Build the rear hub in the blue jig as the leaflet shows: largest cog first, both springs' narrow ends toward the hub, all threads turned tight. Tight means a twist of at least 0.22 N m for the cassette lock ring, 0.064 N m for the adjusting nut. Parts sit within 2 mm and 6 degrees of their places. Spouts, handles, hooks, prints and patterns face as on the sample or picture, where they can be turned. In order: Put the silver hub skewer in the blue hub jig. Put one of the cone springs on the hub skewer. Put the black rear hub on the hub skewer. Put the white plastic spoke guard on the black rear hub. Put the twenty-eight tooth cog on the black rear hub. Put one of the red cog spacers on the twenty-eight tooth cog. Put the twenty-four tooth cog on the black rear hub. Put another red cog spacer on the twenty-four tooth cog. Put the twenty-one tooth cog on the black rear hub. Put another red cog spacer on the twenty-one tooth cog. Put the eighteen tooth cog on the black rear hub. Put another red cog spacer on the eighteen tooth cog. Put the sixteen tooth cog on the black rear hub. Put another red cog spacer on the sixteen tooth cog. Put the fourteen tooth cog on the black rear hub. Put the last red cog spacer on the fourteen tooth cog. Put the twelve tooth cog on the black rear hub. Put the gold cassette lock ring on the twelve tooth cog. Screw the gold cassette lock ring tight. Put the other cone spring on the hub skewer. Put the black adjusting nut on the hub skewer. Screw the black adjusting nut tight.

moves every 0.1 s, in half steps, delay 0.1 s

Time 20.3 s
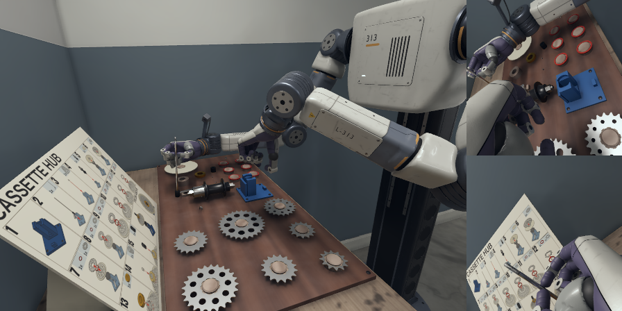C520 R455563421504500400400492496000t517536605i519553607m506543574r490540565l479539559e557566487 L517564392501600500554500416010t517471606i518435607m506457575r490460566l478461560e594547337

Rt500504500
Rt500501498i500497498m500500499l500500499
Rt501503497i501495496m500500497r500500497l500500497
Ri501494496l501500497
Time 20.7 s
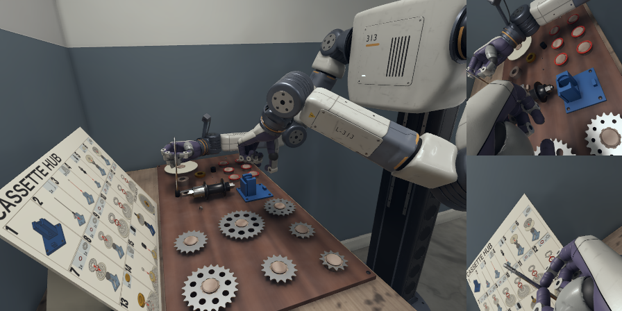C520 R455563421504500400400492496000t517538607i519553609m506543574r490540566l479539560e557566487 L517564392501600500554500416010t517471606i518435607m506457575r490460566l478461560e594547337

Rt501505497i501495497m500500497r500500497l501500497
Rm500500497r500500497l501501498
Rm500500497r500500497l500500498
Rm500500497r500500497l500500498
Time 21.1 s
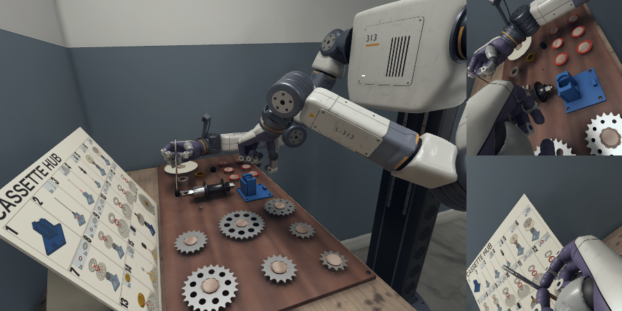C520 R455563421504500400400492496000t518536606i519552607m506543570r490540563l479540556e557566487 L517564392501600500554500416010t517471606i518435607m506457575r490460566l478461560e594547337

hold
R500498500i501496498m500500497r500500497l500501498
R500486500
R500472500m500500497r500501498l500501498
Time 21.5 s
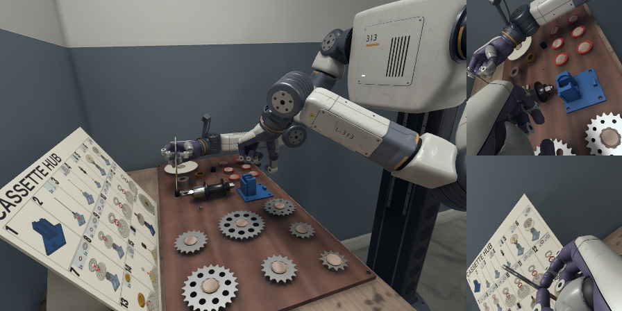C520 R455562421504500400400492496000t518536606i519552607m507543566r490540559l479540553e557566487 L517564392501600500554500416010t517471606i518435607m506457575r490460566l478461560e594547337

R501450502502502499500
R506432501
R516412500502506499500m500501498r499501499l500501499
R531402500500508497500
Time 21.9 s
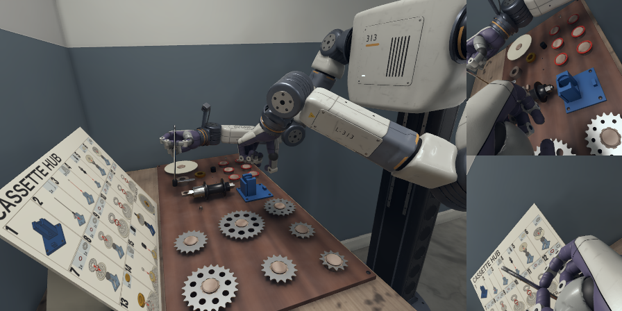C520 R455551421503500400400493497000t518536606i520552608m507543564r490541558l478541552e557566490 L517564392501600500554500416010t517471606i518435607m506457575r490460566l478461560e594547337

R557406502500510497500
R576416504500510497500m500501500r500501499
R593438503499508498500e562522518
R603456502499508498500e580530496
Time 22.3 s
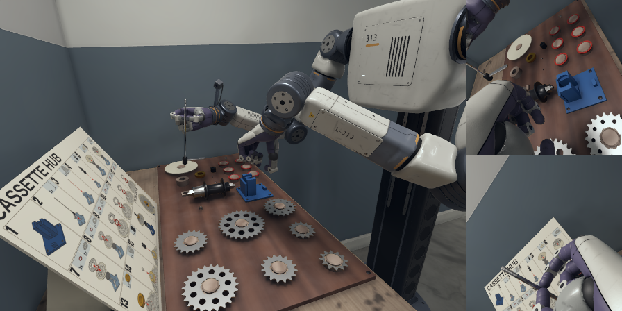C520 R467534422496502400400494504000t518537606i520552608m507545563r490542556l478542551e561567500 L517564392501600500554500416010t517471606i518435607m506457575r490460566l478461560e594547337

R609474503500508497500e593532487
R612484506500508497500e599528490
R612494506500506497500e598516515
R613504505500506497500e596504537
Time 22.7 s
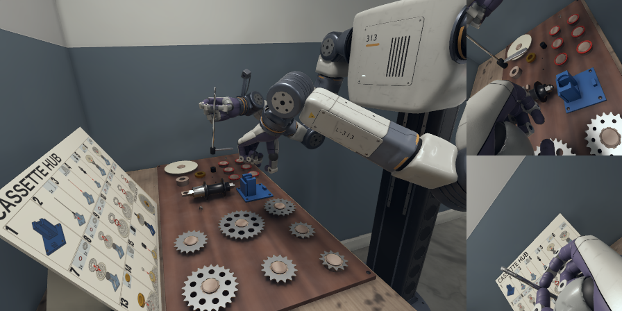C520 R489529422490502401401496510000t518537606i520552608m507545563r490542556l478542551e579573498 L517564391501600500554500416010t517471606i518435607m506457575r490460566l478461560e594547337

R609512503500506497500e601496546
R605522504500506497500e602488548
R598532502499506498500e607480544
R591546503500506500500e608472542
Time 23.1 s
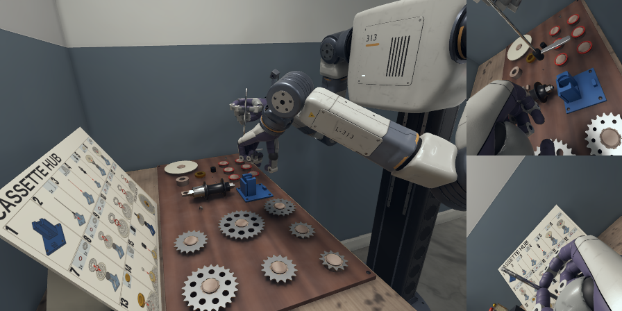C520 R510532423485502401401498515000t518537606i520552608m507545563r490542556l478542551e600573506 L517564392501600500554500416010t517471606i518435607m506457575r490460566l478461560e594547337

R575564503502508499500e604468531
R555576501500508497500
R530582498500506497500
R507578496502504499500
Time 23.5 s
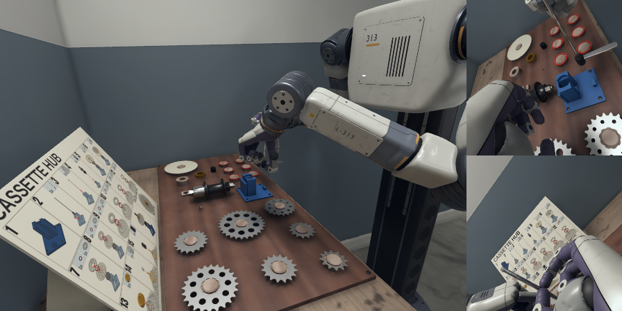C520 R524545424479503402402499521000t518537606i520552608m507545563r490542556l478542551e621567511 L517564392501600500554500416010t517471606i518435607m506457575r490460566l478461560e594547337

R486558496502502499500
R474536493
R470518492
R474512491
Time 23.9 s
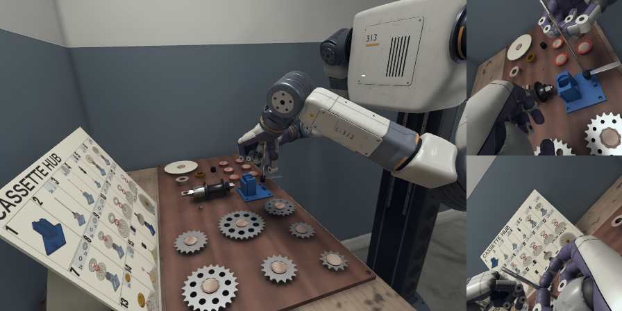C520 R521555422478503403402499522000t518537606i520552608m507545563r490542556l478542551e622566512 L517564392501600500554500416010t517471606i518435607m506457575r490460566l478461560e594547337

R482508494
hold
hold
hold
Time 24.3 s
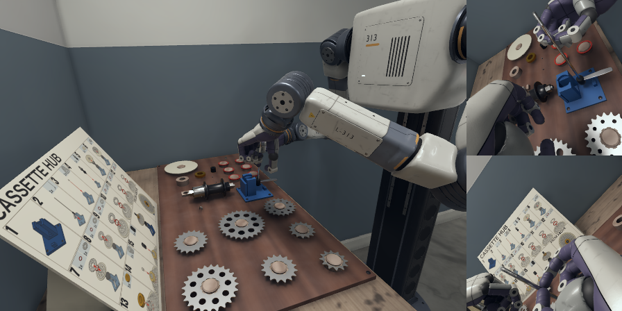C520 R518557421478503403402500522000t518537606i520552608m507545563r490542556l478542551e618568511 L517564392501600500554500416010t517471606i518435607m506457575r490460566l478461560e594547337

R497506497500498500500
R494512492
R487512490500496500500
R482506491
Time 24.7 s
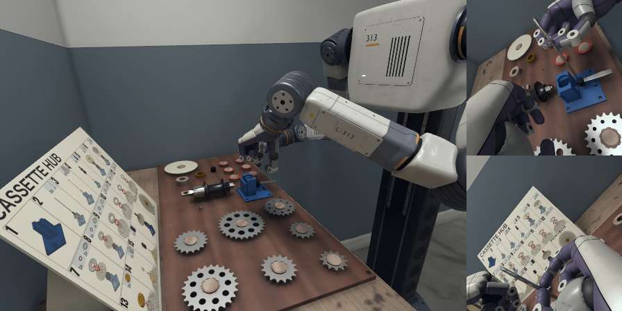C520 R517558421479503402402500521000t518537606i520552608m507545563r490542556l478542551e617568511 L517564392501600500554500416010t517471606i518435607m506457575r490460566l478461560e594547337

R481504493
R482502494
R485502494
R488500495
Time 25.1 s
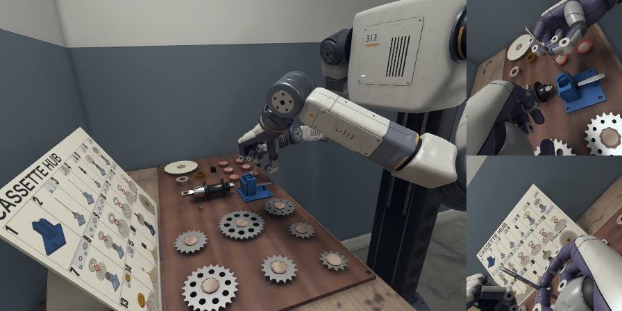C520 R514559419480503402402500520000t518537606i520552608m507545563r490542556l478542551e612569511 L517564392501600500554500416010t517471606i518435607m506457575r490460566l478461560e594547337

R489500496
hold
R496500498
hold
